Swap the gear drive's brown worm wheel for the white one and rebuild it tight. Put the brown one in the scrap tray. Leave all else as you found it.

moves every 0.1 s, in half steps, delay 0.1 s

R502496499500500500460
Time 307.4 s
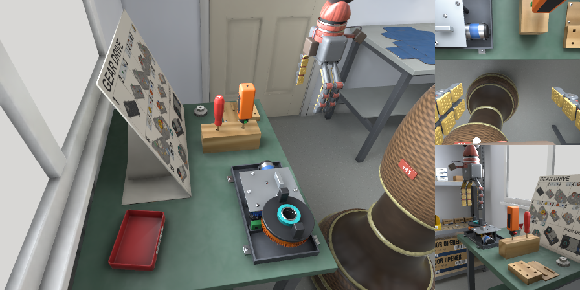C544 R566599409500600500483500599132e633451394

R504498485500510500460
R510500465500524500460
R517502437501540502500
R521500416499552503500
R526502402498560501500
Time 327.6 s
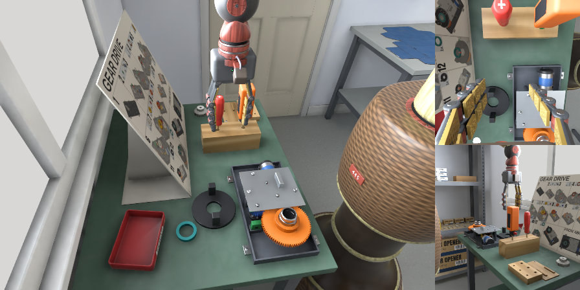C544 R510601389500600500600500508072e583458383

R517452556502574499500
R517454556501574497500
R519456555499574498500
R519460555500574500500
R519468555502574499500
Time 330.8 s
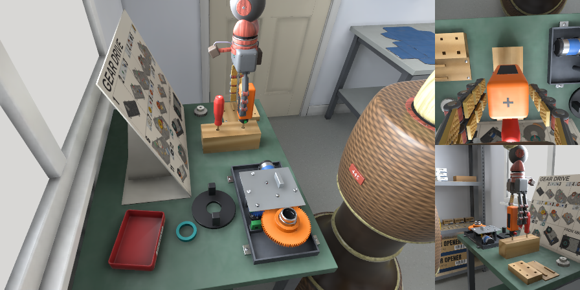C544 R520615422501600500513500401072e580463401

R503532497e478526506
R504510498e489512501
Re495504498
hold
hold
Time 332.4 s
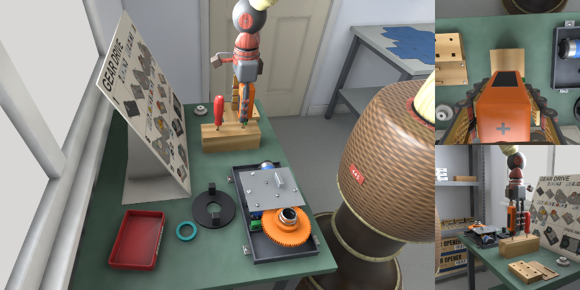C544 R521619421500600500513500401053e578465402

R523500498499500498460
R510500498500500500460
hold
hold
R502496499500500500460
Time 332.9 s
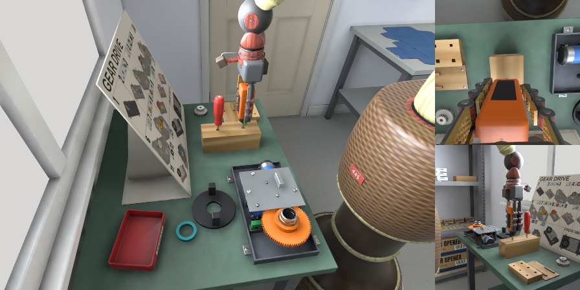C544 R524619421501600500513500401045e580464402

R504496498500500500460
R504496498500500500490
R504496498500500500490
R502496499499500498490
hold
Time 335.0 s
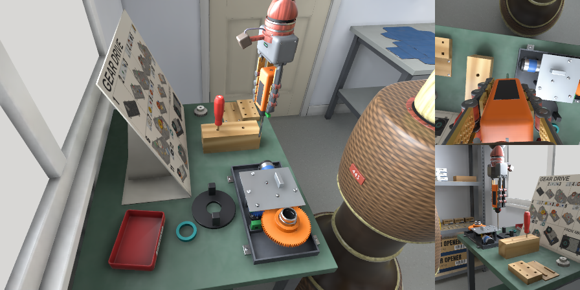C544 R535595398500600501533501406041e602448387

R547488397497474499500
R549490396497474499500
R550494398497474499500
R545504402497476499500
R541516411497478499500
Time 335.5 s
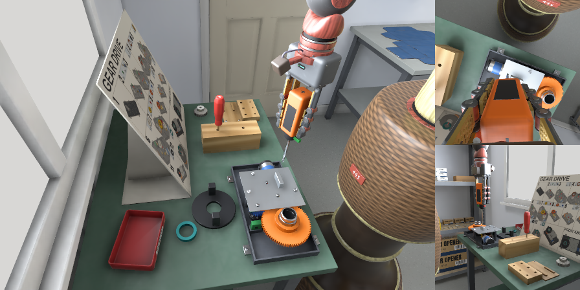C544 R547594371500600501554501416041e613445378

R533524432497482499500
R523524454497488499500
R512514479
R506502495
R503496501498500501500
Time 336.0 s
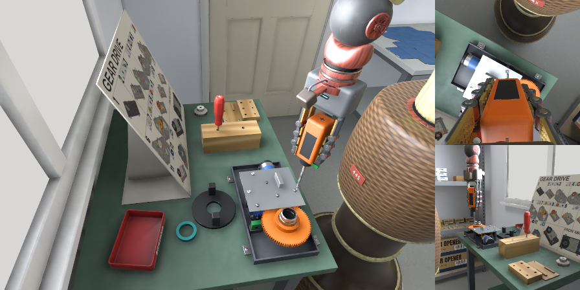C544 R553600357500600501563500422041e612446372

hold
R501498502
R500506504
R501518506
R501522506
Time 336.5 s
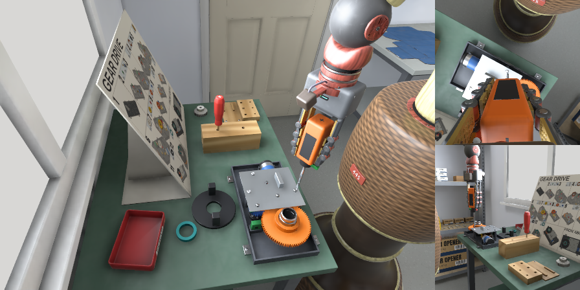C544 R553601358500600500563500422041e611446372

R502520504
R502516504
hold
R503512501
R503508501
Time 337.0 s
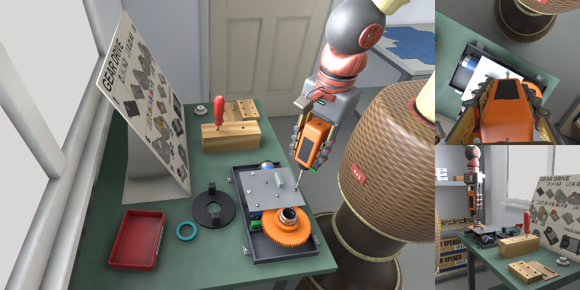C544 R553604358500600500563500422041e608448371

hold
hold
R503508503
hold
hold
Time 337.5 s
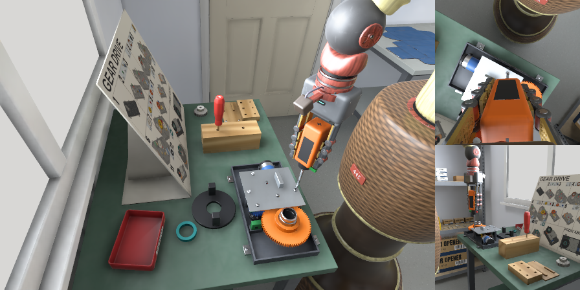C544 R553604358501600500563500422041e608448371

hold
R503508501
R503506501
hold
hold
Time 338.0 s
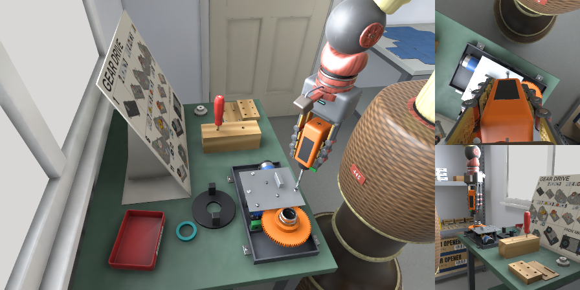C544 R553603358501600501563500422041e608448371

hold
R503506503
hold
hold
hold
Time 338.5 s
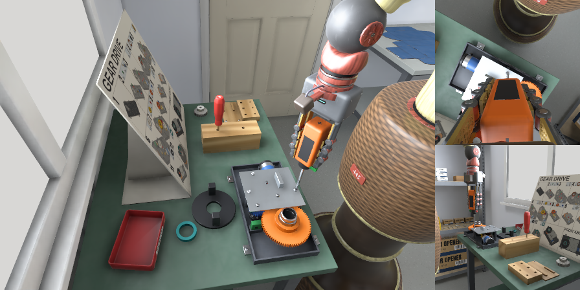C544 R553603358501600500563500422041e609447372

hold
R503506501
hold
hold
hold
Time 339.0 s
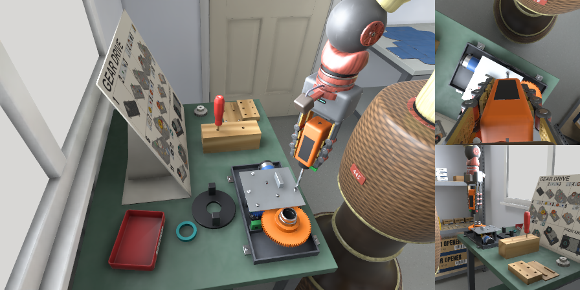C544 R553603358501600501563500422041e609447372

hold
R503506503
hold
hold
hold
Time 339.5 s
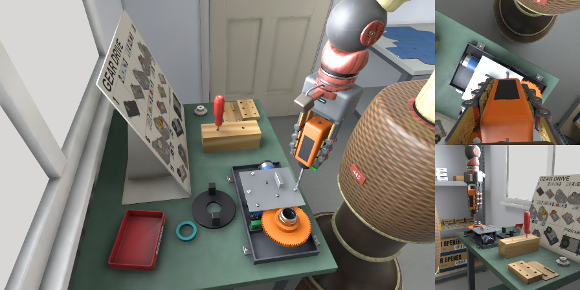C544 R553603358500600500563500422041e609447372

hold
hold
hold
hold
R503508503
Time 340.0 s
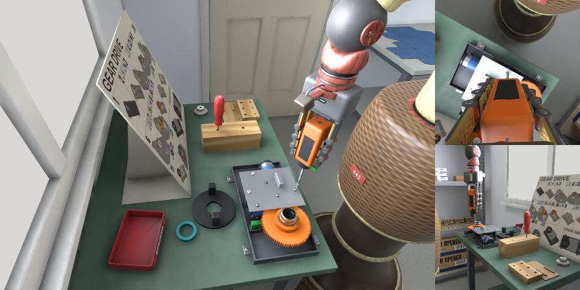C544 R553603358500600500563500422041e609447372

hold
hold
hold
hold
R501486502
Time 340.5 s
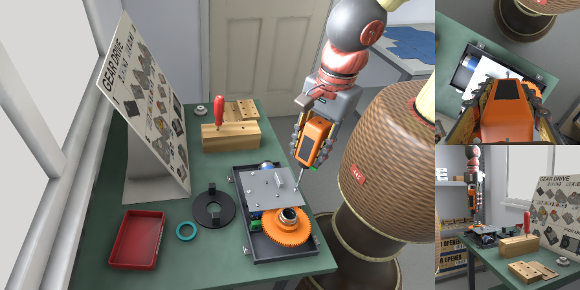C544 R553603358500600500563500422041e609447372

R499466503
R492454502
R483456501
R462470500
R440482499
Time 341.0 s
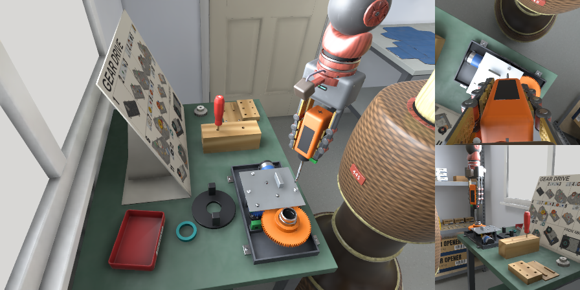C544 R550595358500600500563500422041e614445373

R419494500
R410502500
R411510499
R425514499
R447518500
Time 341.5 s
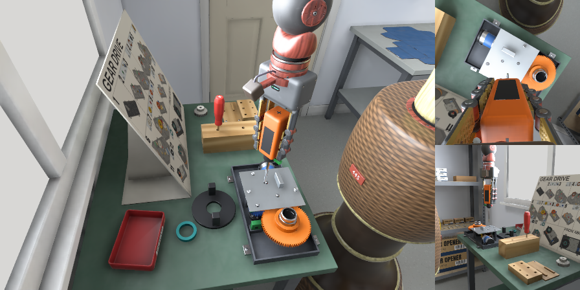C544 R529596357501600500563499422041e600449371

R470518501
R487512501
hold
hold
hold
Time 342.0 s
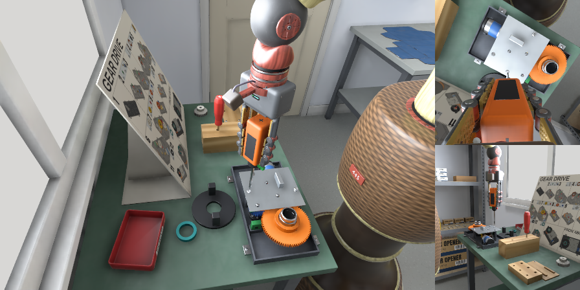C544 R522600357500600500563500422041e592453370

hold
hold
R500496504
R501496506
hold
hold
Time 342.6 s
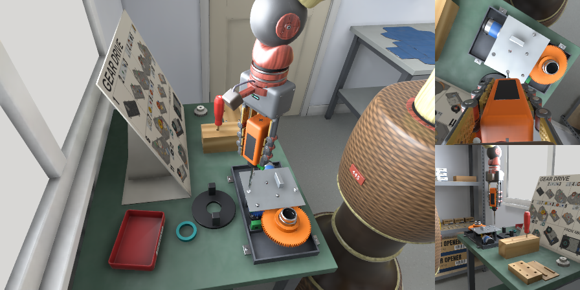C544 R522600357500600500563500422041e592453370

hold
R503500501
R503512501
R503520501
R501522502
R499518503
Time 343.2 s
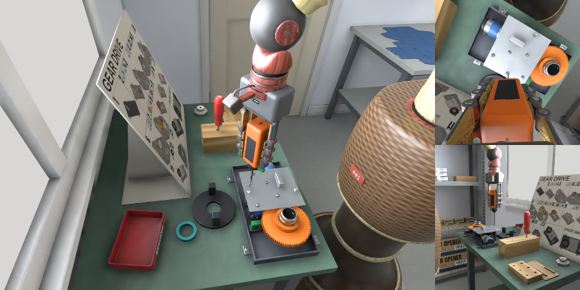C544 R523603357500600500563500422041e590455370

R502518504
R503514503
R503512503
R503510503
hold
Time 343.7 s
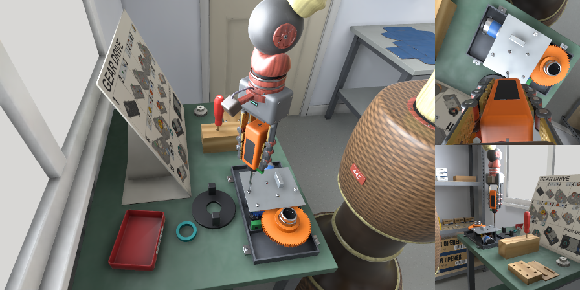C544 R522604357501600500563500422041e588455370

R503508503
hold
R503510503
hold
hold
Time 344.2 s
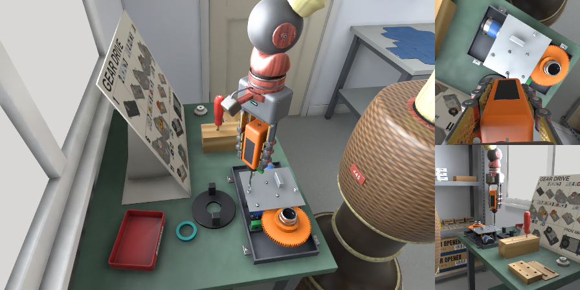C544 R522603357501600500563500422041e589455370

hold
R503510503
R503508503
hold
R503508503
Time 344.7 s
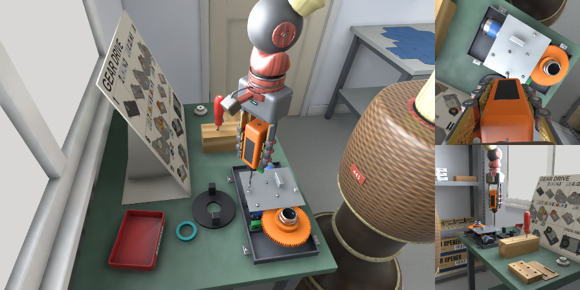C544 R522603357501600500563500422041e589455370

hold
R503508503
hold
R503508503
R503508503
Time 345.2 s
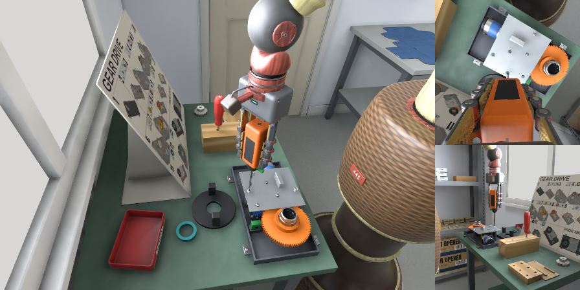C544 R522603357501600500563500422041e589455370

hold
R503508503
R503508503
R503508503
hold
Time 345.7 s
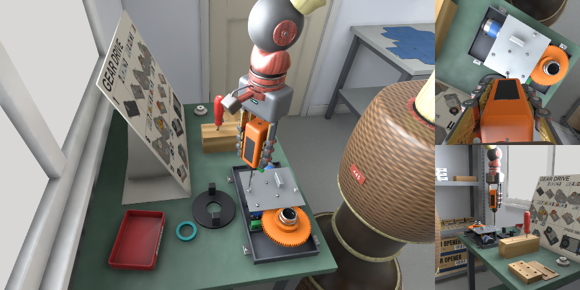C544 R522602357501600500563500422041e589455370

hold
hold
hold
hold
hold
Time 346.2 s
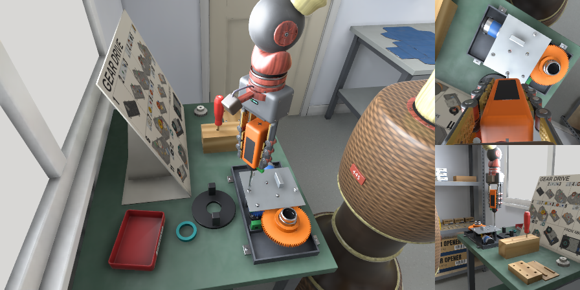C544 R522603357500600500563500422041e589455370

hold
hold
hold
R503486503
R504468505
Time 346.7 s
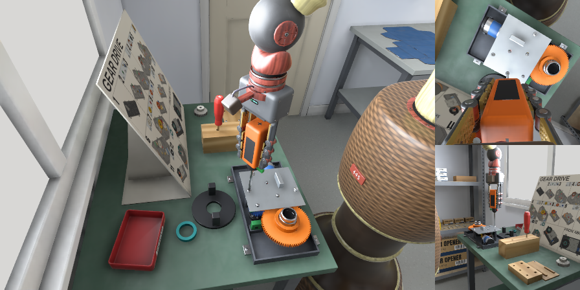C544 R522603357500600500563500422041e589455370

R505456511
R508458518
R512476532
R512490545
R515504557
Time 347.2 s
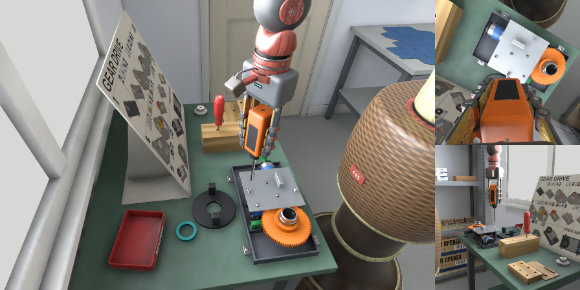C544 R523596360500600500563500422041e595451372

R515508557
R515516546
R511518528
R506512513
hold
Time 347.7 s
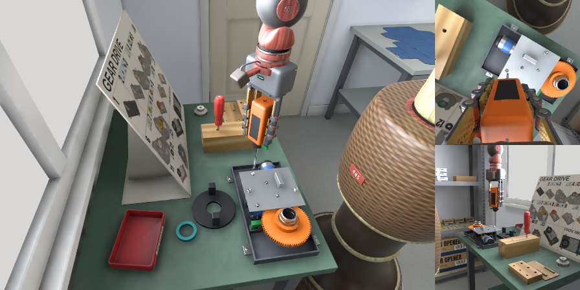C544 R527600372500600500563500422041e595451377

hold
hold
hold
R501498502
R501506502
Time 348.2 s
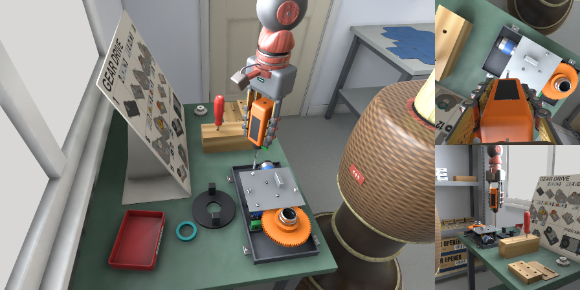C544 R527600372500600500563500422041e595452377

R503516501
R503520501
R503520501
R503518501
hold
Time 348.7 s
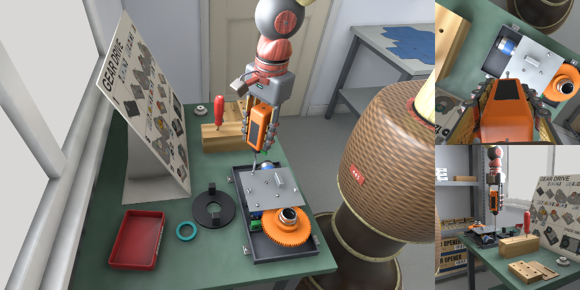C544 R526604372500600500563500422041e592453377

R503514501
R503510501
hold
R503508503
hold
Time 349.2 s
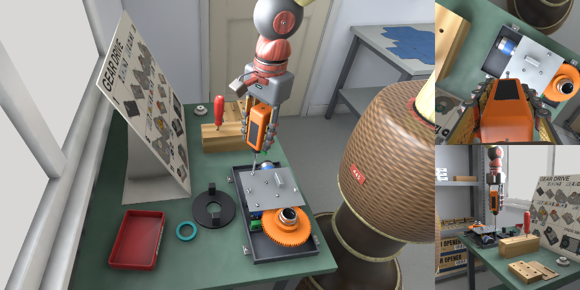C544 R526604372501600500563500422041e591454376

hold
hold
hold
R505508502
hold
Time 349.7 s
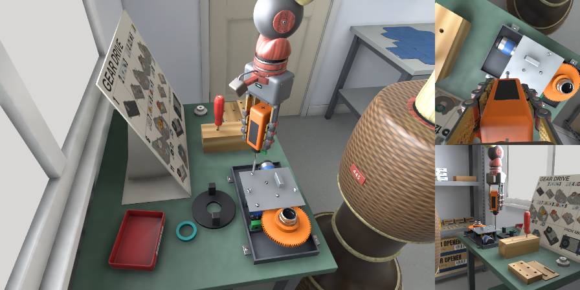C544 R526604372501600500563500422041e591454377

hold
R503508503
hold
hold
R504508500
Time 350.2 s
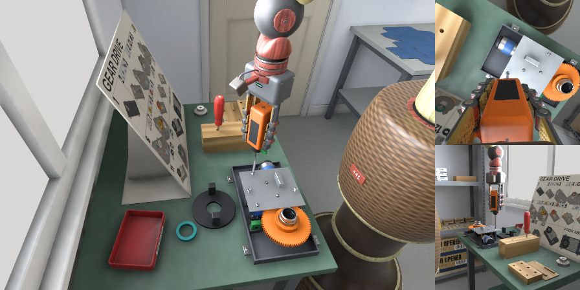C544 R526603372501600500563500422041e592453377

hold
hold
R503508503
hold
hold
